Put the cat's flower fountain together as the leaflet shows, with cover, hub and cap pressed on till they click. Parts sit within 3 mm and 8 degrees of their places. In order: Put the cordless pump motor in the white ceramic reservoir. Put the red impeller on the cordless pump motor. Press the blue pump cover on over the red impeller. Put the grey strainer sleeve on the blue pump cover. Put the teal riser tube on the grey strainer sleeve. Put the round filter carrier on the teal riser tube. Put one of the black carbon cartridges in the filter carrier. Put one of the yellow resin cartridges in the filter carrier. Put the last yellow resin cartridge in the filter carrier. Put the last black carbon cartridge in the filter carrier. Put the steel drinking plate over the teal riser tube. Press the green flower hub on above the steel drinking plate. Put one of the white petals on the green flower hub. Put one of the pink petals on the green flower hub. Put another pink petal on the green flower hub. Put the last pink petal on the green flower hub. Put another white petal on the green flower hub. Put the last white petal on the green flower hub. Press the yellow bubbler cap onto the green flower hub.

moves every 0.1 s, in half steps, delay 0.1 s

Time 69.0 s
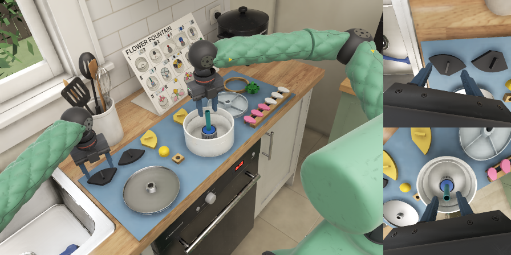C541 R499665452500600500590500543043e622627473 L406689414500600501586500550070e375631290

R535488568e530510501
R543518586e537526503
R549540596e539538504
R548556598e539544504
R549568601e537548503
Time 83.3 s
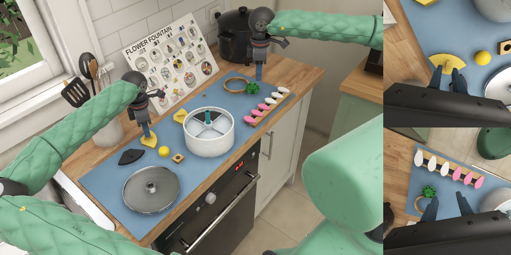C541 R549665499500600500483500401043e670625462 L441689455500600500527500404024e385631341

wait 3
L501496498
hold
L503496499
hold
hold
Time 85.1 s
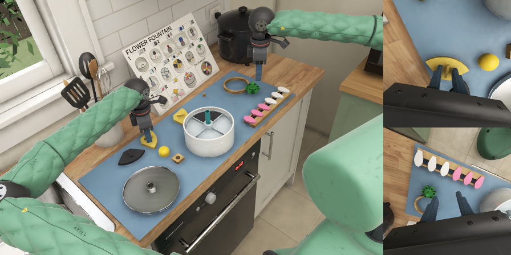C541 R549665499500600500483500401043e670625462 L441695455499600500528500404024e385633341

L501498498
hold
hold
L499496497
hold
L501484498
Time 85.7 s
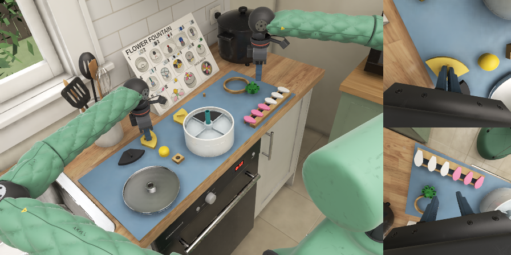C541 R549665499500600500483500401043e670625462 L441695455500600501528501404005e385633341

L501464498
L510440499
L525424496499502502500e514470520
L554414494499506502500e522460531
L582406493500510500500e529456542
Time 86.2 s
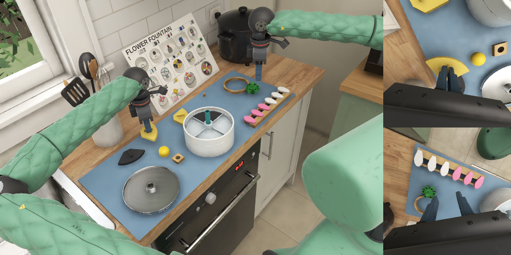C541 R549665499500600500483500401043e670625462 L445683455500600501527501404005e386629342

L608406492498512499500e535456552
L618414490498512499500e542458560
L624420492500512500500e545460562
L623428489500514500500e549464564
L623442489500514500500e552468566
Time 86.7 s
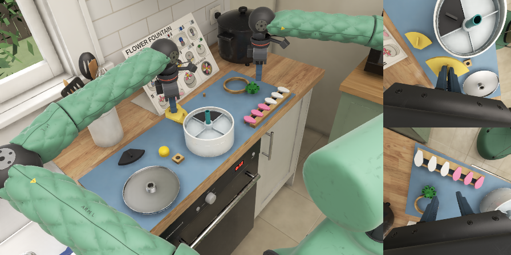C541 R549665499500600500483500401043e670625462 L473662454499600500517501402005e394616352

L623460489499514497500e554474567
L618480491499512497500e552484566
L609496490501512498500e551494565
L593516490500510500500e545504559
L567534492500508500500e533516548
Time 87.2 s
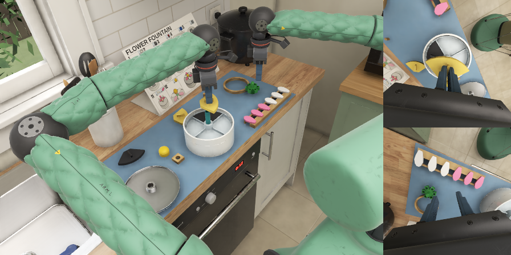C541 R550665499500600500483500401043e670624462 L503655452500600500506500400005e407608367

L540550495e517530535
L516564495501502498500e504542525
L502566497e497542517
L497558496e497538514
L499538497e499526511
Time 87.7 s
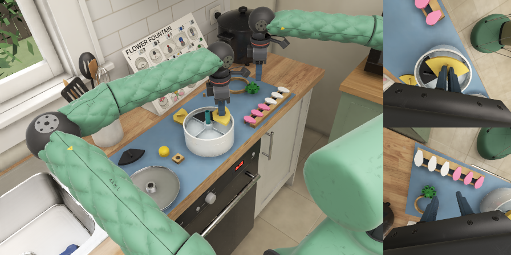C541 R549665499500600500483500401043e670624462 L510670451500600500503500400005e411613374

L500520496
hold
L499496497
hold
hold
hold
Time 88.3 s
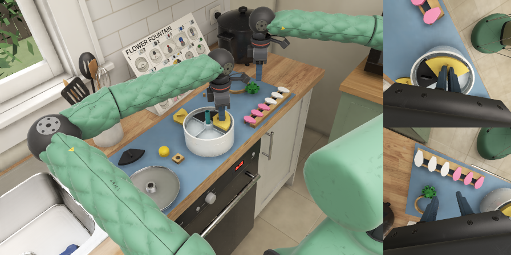C541 R549665499500600500483500401043e670625462 L510674451500600500503500400005e410616374

L497496496
hold
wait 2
L500506500
L500514500
L500516500
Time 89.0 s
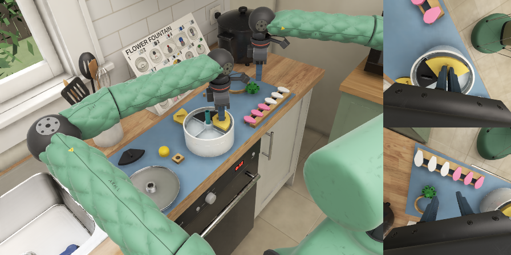C541 R549665499500600500483500401043e670625462 L510674451500600500503500400005e410616374

L498512499502500501500
L499514497
L500516496
L499512497
L499512497
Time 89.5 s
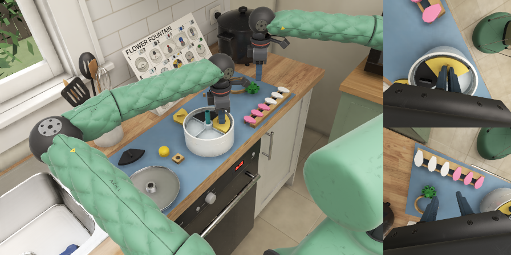C541 R549665499500600500483500401043e670624462 L510678452499600501503502400005e410617375

hold
hold
L499500497
L499488497
L499478497
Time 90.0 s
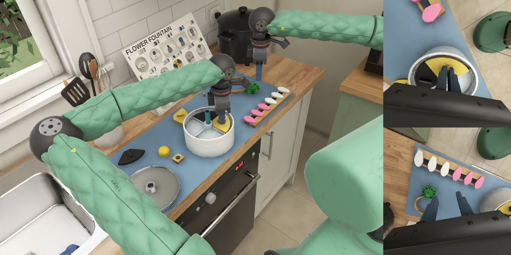C541 R549665499500600500483500401043e670625462 L510678452499600502503502400005e410618375

L500470496
L500478496
L500488496
L499496497
hold
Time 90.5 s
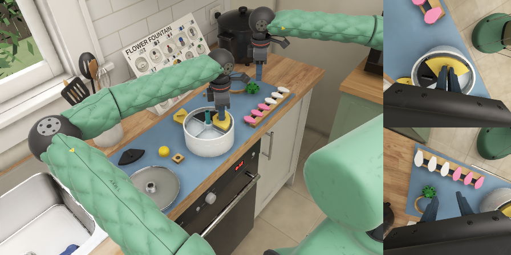C541 R550665499500600500483500401043e670624462 L510674452500600501503501400005e410616375

hold
L500506496e505506507
L502514497
L502516497
L499514497
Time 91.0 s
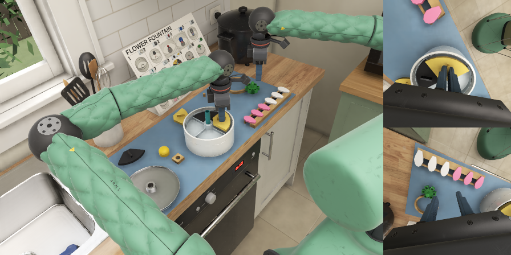C541 R549665499500600500483500401043e670625462 L511676452500600501503501400005e410616375

L499514497
L499516497
L499510497
hold
L499498497
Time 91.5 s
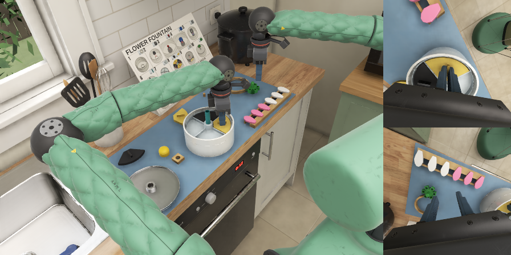C541 R549665499500600500483500401043e670625462 L511680452500600501503501400005e410619376

hold
hold
hold
R499496497500500500481 L499498497500500500519
hold
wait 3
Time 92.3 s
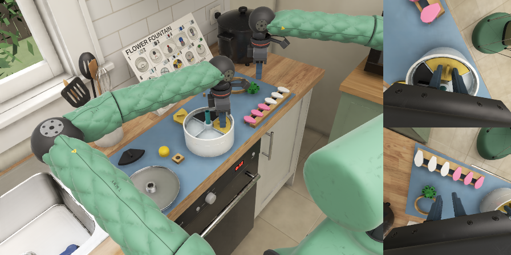C541 R550665499500600500483500401024e670625462 L511680452500600500503500400024e410619376

hold
R489502496 L499482497
R473508492 L499456497
R448516487 L489422496500494500500e503468490
R422522484 L472390493500482500500e498452476
R402526479 L445392487500462500500e484454459
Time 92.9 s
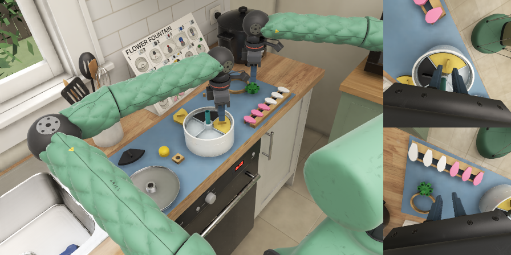C541 R542668498500600500483500401024e665625464 L509670452499600500506500400024e410615374

R387528476 L417422481500440500500e466470442
R382530477 L391466478501424498500e452490430
R379530478 L378498477500414500500e445504423
R378530477 L370522475498408499500e444514420
R379532475 L371540473498406499500e446524421
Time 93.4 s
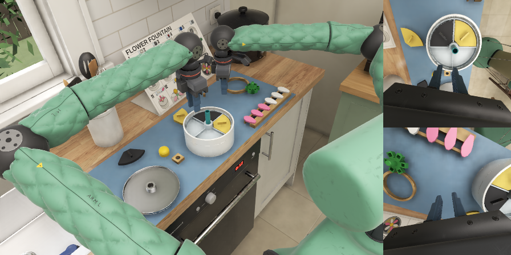C541 R513676492500600500483500401024e641625471 L485658447500600500562500422024e400607356

R381532475 L371552473500406500500e449532423
R380530476 L371558473500404500500e453536425
R388528478 L370560475499406502500e457538430
R397530479 L370562475499404502500e462538433
R419524484 L378560477501410503500e469538441
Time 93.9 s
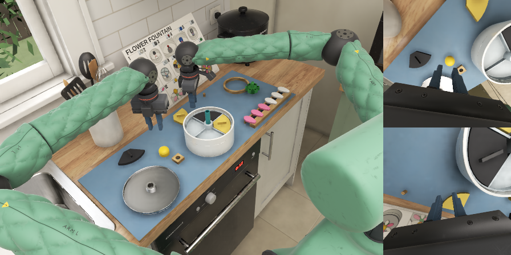C541 R483685487501600500483500401024e611627473 L451673441500600500600499494024e387613334

R441520487 L388560478502416501500e473538446
R467512493 L411556482500434500500
L436550487500452500500
L465532492499472502500
L489512496499488502500
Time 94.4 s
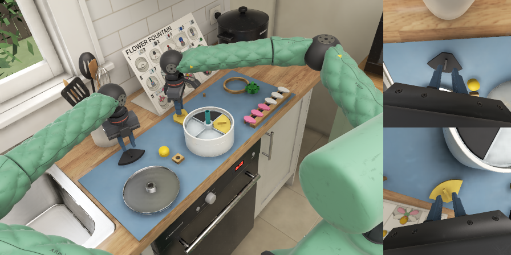C541 R471689485500600500483500401024e598630472 L426688436501600500585499552024e380621319

hold
R501496498
hold
hold
hold
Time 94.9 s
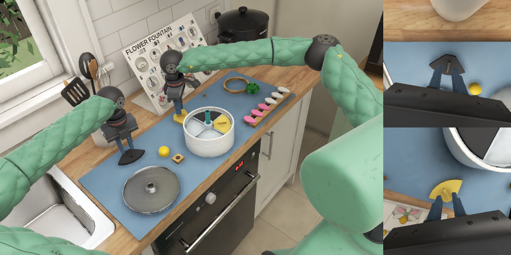C541 R471689484500600500483500401024e598630472 L425689436500600500584500555024e380622318

R507498499 L506496501
R509498500 L509496500
hold
hold
hold
R501494498500512500500
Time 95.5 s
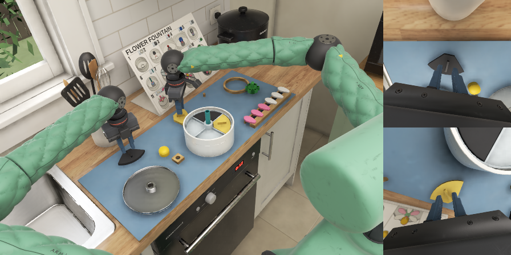C541 R472689485500600500483500401024e598630472 L426689436500600500584500555024e380622319

R503494499500528500500
R503494499500550500500
R503494499500568500500
R501492498500586500500
R501492498500594500500
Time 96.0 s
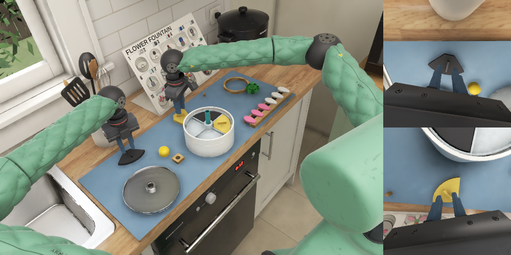C541 R472689485500600500453500412024e598629472 L426689436500600500584500555024e380622319

R501492498500602500500e487488495
R503494499500604500500
R503494499502602501500
R501496498500602500500
R501496498500602500500
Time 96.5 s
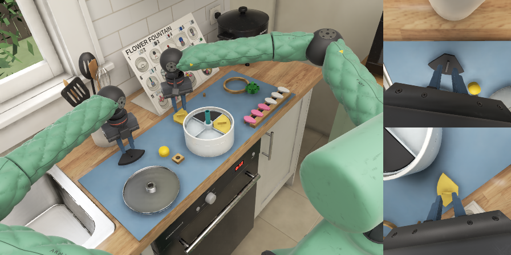C541 R471688485500600500402500480024e598624471 L426689436500600500584500555024e380622319

R501498498500604500500
R503500499502602501500e485486494
R503502499500604500500 L503496499
R503504499500602500500
R503508499500596500500
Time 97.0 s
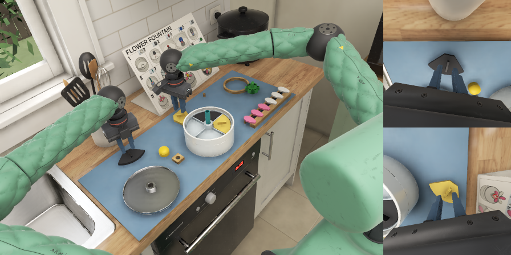C541 R471688485500600500424500565024e597619470 L426689436500600500584500555024e380622319

R503514499500584500500
R503518499500570500500
R501524498500550500500
R501524498500530500500
R504516497500514500500
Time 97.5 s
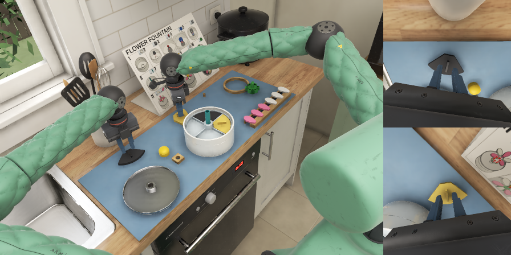C541 R471694485501600500485500599024e595618469 L426689436500600500584500555024e380622319

R503504499
hold
hold
R504496497501500503476
hold
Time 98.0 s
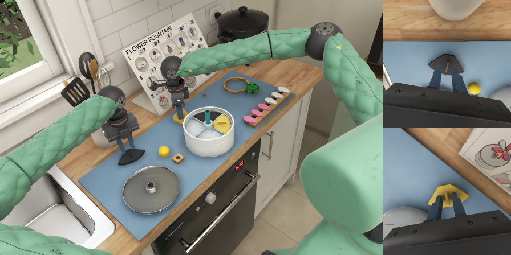C541 R471695485500600500489500599024e596619469 L426689436500600500584500555024e380622319

R503496499500500500500
hold
hold
hold
R504494497
R504472497500496500500
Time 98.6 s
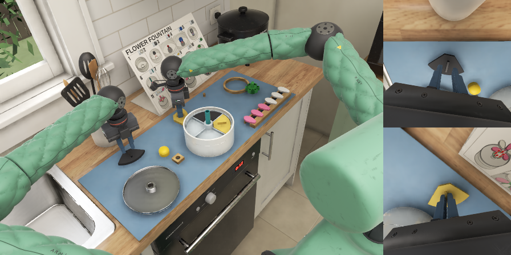C541 R471695485500600500489500599005e596618469 L426689436500600500584500555024e380622319

R505446496500492500500
R506422490500478500500
R510410483500460500500
R515402474500434500500
R520406468500416500500
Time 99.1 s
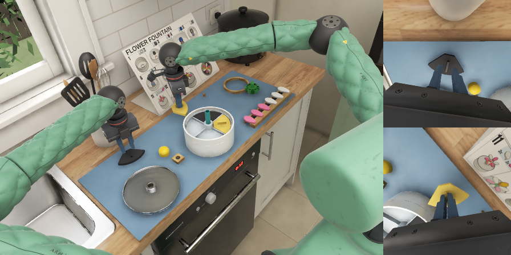C541 R472679482500600500468500595005e598613468 L426689436500600500584500555024e380622319

R522412462500402500500
R522424457500392500500e508492498
R523432455500386500500
R523440455500386500500
R523450455498388499500
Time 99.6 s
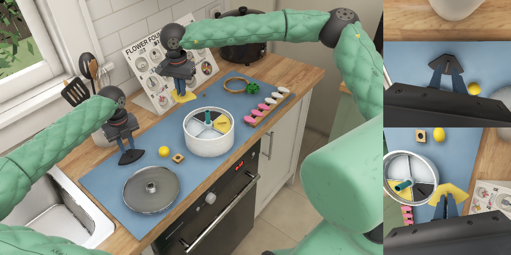C541 R477659472500600500405500532005e604608467 L426689436500600500584500555024e380622319

R523458455498386499500
R523466455500386500500
R525474456500386500500
R525484455500386500500e502524508
R523494455500390500500e502524508
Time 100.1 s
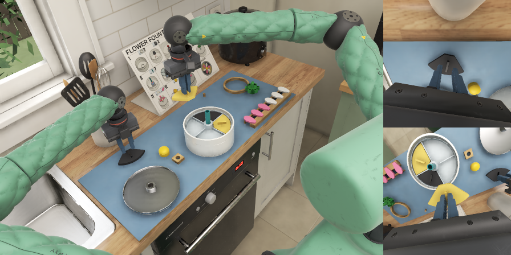C541 R482651461500600500422500437005e608610468 L426689436500600500584500555024e380622319

R522504457500394500500
R519518462498406499500
R516536472498424499500
R512550479500446500500
R510570487500468500500
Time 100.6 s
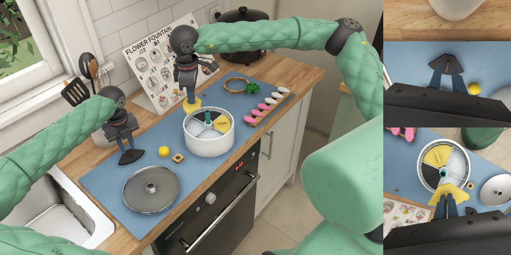C541 R486656452500600500493500400005e610617471 L426689436500600500584500555024e380622319

R506582494500484500500
R505578496
R503554499
R504528497
hold
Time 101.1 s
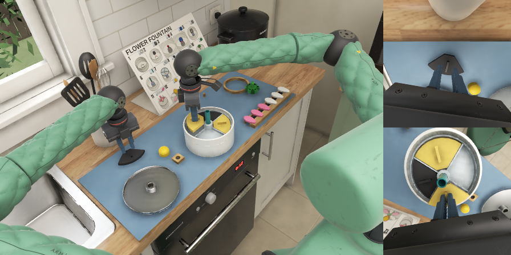C541 R487674451500600500504500400005e611628473 L426689436500600500584500555024e380622319

R502498497
hold
hold
hold
R501506498501500503500 L503522499500498500500
R499514497 L504544497
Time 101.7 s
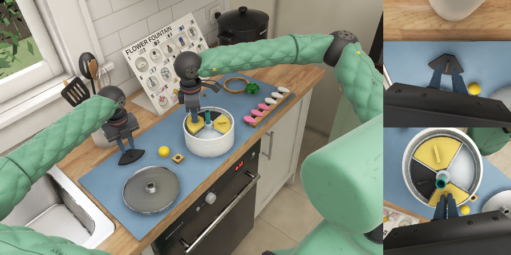C541 R487674451500600500503500400005e611629473 L426689436500600500584500555024e380622319

R499520497 L504538497500498500500e499516513
R501526498 L503512499
R503528499
R505528498e496518503
R505526498 L503496499
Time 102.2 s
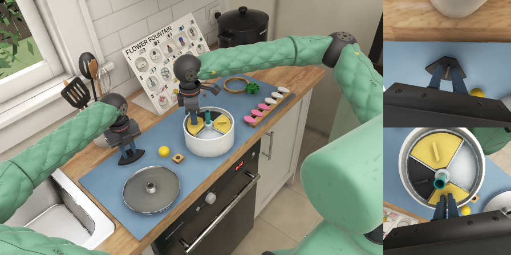C541 R486677451500600500504500400006e610630474 L426696436500600500583500556024e380624320

hold
hold
hold
R505514498
R505502498
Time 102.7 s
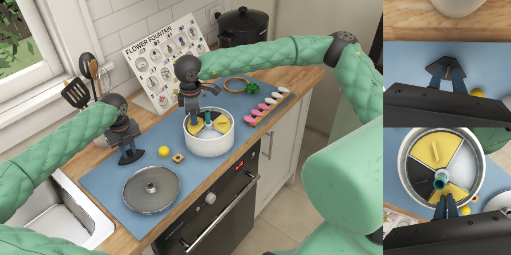C541 R486677451499600500503500400005e611629473 L426696436500600500583500556024e380624320

R505490498
R505480498
R505480496
hold
R504494497
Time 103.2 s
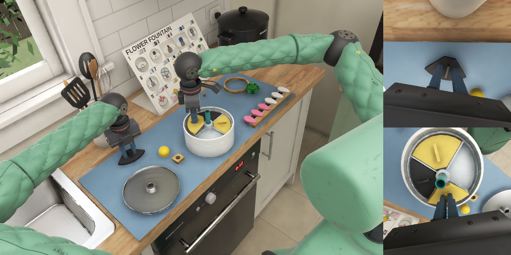C541 R487674451499600500503500400005e611628473 L426695436500600500583500556024e380624319

R503496499
R502496501499498502500
R501496498499498511500
R501494498500500521500
R503494499499500527500
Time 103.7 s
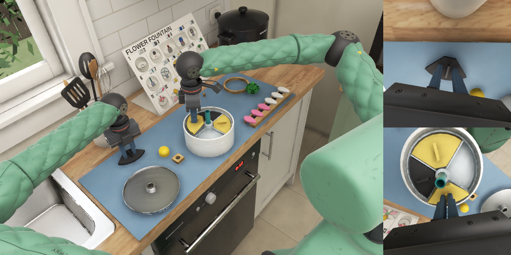C541 R486674451495600500504500400005e612629473 L426696436500600500583500556024e380624319

R503492499499500527500
R503492499498500529500
R501492498500500525500
R501494498499500518500
hold
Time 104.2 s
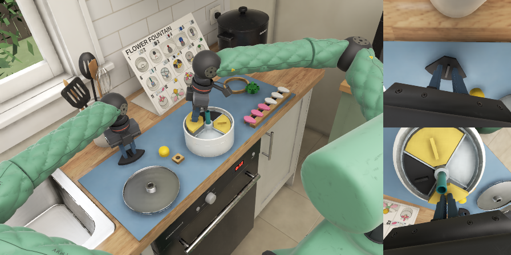C541 R486673451473596499504500400005e624636475 L426695436500600500583500556024e380624319

hold
hold
R503508499501500498500
R504520500
R503524499
R503522499
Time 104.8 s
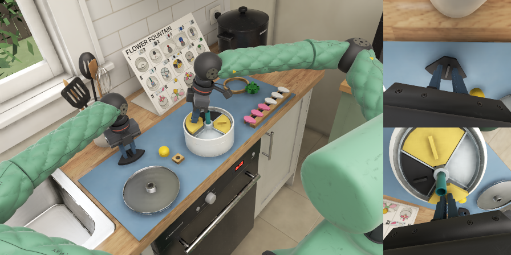C541 R486675451472596499504500400005e625637475 L426695436500600500583500556024e380624319

R503518499
R503518499
hold
R504502497
hold
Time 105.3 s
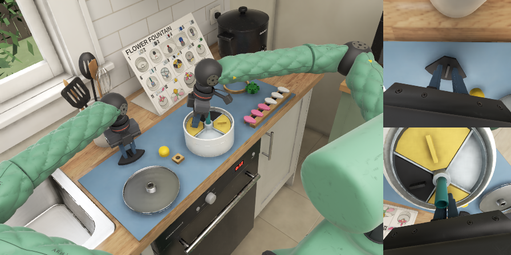C541 R486680451471596499504500400005e625640475 L426695436500600500583500556024e380624319

hold
R503502499499500497540 L503496499502500501476
R503502499499500497540
R503500499501500498535 L503496499500500500500
hold
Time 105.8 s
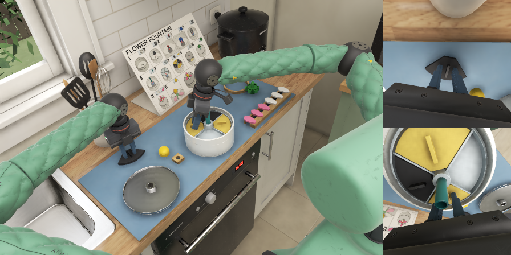C541 R486680451472596499504500400032e625640475 L426695436500600500583500556016e379624319

hold
hold
R502496497 L501494498
R504472497499500497500e485484498 L501482498
R504444497498500495500 L505466498
R504420497501500494500 L519448499500504500500
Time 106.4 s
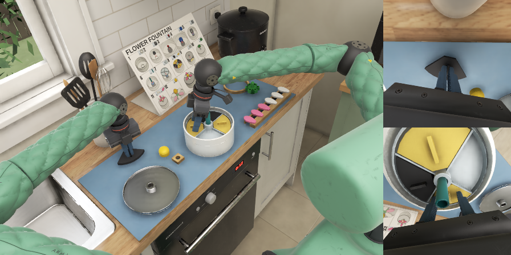C541 R486679451473596499504500400046e624639475 L426695436500600500583500556005e380624319

R507416499501500494500 L538438498500508500500
R515424511501498494500 L562432500500512500500e516470532
R527442525500496491500 L581430502500516500500e520464541
R545462546502492492500 L601428504500522500500e525464553
R560480564501490494500 L612430505500524500500e528464560
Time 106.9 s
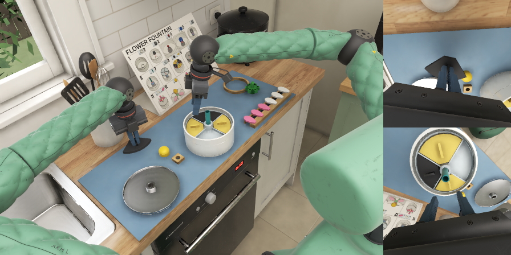C541 R489661453479598499505500400046e623628473 L437680436500600500587500549005e382617322

R575496579501488494500 L619434505500526500500e533464564
R582506587504486493500 L620436503500526500500e538462567
R584518591504484493500 L618442502500526500500e540464568
R586526592502486492500 L618446502500526500500e544468573
R586534592502486492500 L618456502498526499500e546472577
